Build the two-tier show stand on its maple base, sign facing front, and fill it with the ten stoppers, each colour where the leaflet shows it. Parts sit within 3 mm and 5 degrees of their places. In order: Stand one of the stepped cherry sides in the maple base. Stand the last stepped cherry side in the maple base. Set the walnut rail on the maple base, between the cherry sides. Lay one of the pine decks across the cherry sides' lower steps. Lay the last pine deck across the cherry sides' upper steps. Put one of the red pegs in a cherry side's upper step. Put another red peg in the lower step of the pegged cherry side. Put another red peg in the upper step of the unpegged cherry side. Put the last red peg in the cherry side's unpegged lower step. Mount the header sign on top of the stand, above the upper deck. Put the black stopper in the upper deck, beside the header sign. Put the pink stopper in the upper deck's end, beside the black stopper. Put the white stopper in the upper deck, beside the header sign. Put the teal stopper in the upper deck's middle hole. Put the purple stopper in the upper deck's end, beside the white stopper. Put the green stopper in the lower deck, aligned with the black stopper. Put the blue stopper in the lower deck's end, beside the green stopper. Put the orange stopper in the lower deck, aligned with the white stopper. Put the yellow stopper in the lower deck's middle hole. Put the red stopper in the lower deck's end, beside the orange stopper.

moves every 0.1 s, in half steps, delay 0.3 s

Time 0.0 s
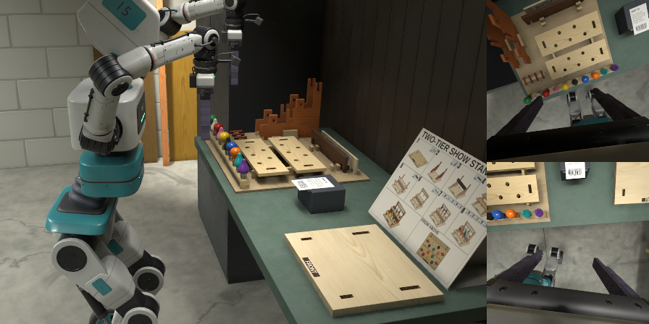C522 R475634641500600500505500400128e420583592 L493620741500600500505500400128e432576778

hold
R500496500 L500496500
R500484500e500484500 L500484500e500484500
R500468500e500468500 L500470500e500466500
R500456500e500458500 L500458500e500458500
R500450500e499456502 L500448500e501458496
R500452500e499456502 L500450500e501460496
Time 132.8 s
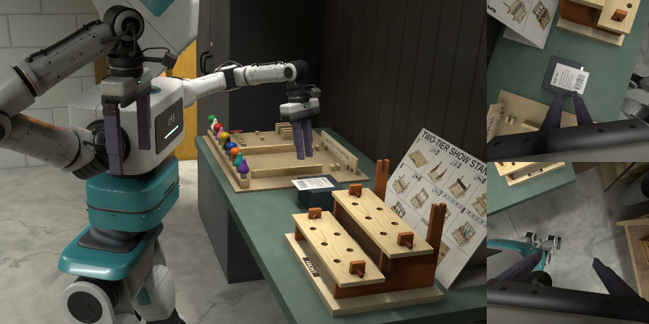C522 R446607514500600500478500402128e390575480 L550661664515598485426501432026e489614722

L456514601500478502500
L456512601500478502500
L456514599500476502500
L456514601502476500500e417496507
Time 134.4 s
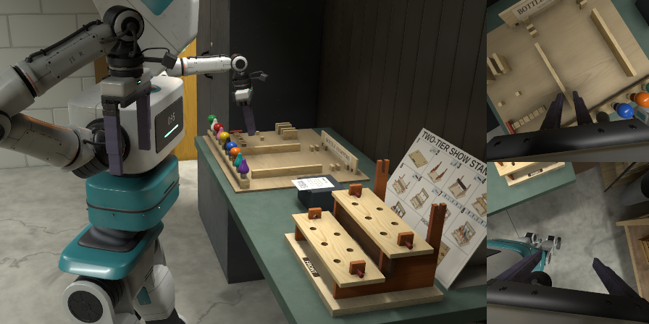C522 R446607514500600500478500402128e390575480 L510673754521598497489499401026e425611733

L456514601502476500500
L458514600502476501500
L458512600502476501500
L459516596502478500500
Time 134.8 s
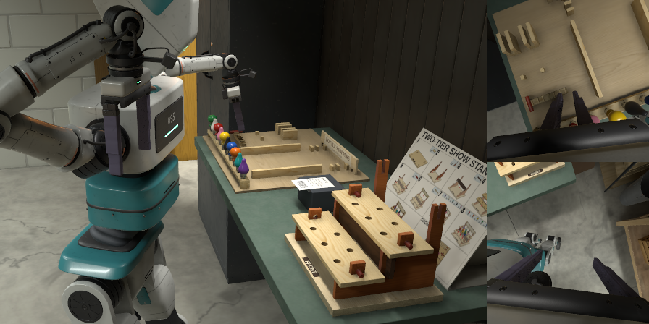C522 R446607514500600500478500402128e390575480 L500677776521598501508499400026e424611732

L467520580502482500500
L481522560502486501500
L493514532
hold
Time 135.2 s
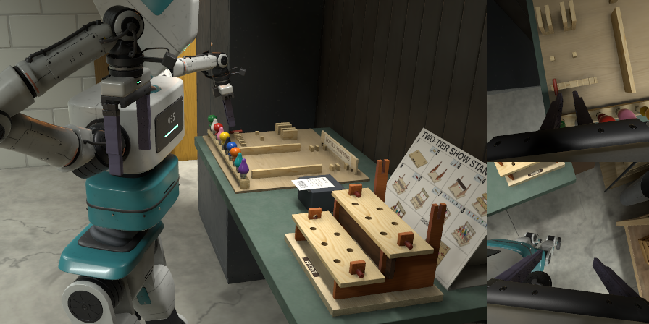C522 R446607514500600500478500402128e390575480 L490680798521598504525499403026e430612734

L502500500502500500500
L500500500
L502502500
L504512501500504500500
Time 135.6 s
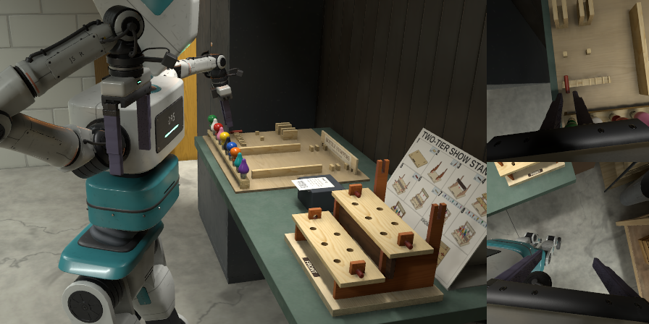C522 R446607514500600500478500402128e390575480 L488682803520598506529500404026e436613735

L505524503500506502500
L507534503
L507536503500502500500
L504522501
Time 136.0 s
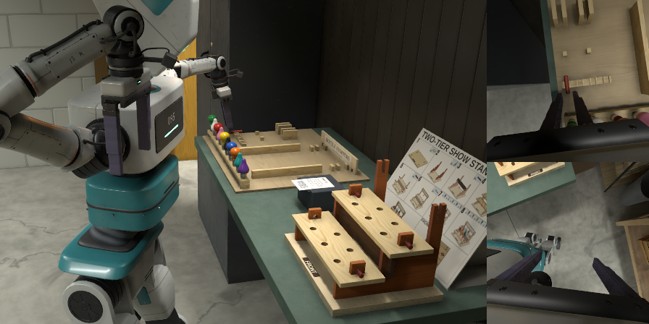C522 R446607514500600500478500402128e390575480 L488684804520598506527500404026e437614735

L502506500500500500500
hold
hold
L500500500500500500474
